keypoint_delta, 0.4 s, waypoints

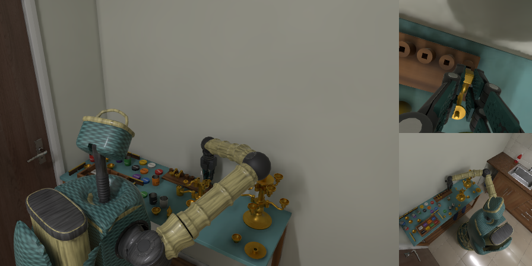R 94 1095 1556, 3 100 7, 87 1 -49, 13. Camera 1174, 2 46 89, 100 -4 0

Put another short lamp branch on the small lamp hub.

R453382426504500486485500509
